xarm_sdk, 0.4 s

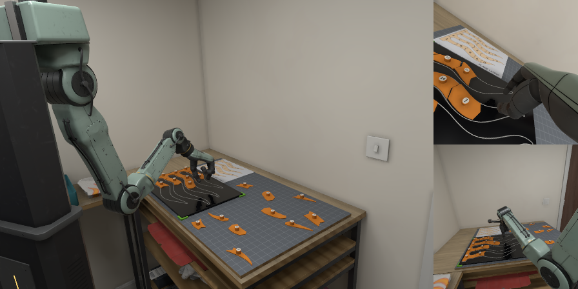R 627 -104 76, 5 1 -100, 76 -65 3, 14, tips 20 33 149, 20 80 150, 8 52 89, -13 48 79. Base. Camera -531 -688 628, 88 38 -29, 38 -92 -7
arm.set_servo_cartesian([627.0, -104.2, 76.4, 178.3, -2.2, 49.7])
arm.set_gripper_position(102)
arm.move_thumb(19.7, 33.1, 148.7)
arm.move_index(20.3, 79.6, 150.4)
arm.move_middle(8.4, 52.3, 89.0)
arm.move_ring(-13.2, 48.5, 79.5)
base.move(0.0, 0.0, 0.0)

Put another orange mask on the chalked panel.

arm.set_servo_cartesian([600.1, -214.9, 76.0, 178.4, -3.6, 31.0])
arm.set_gripper_position(100)
arm.move_thumb(19.8, 32.9, 148.7)
arm.move_index(20.1, 79.9, 150.4)
arm.move_middle(8.3, 52.6, 88.2)
arm.move_ring(-13.2, 48.6, 79.2)
base.move(0.1, 0.0, 0.0)
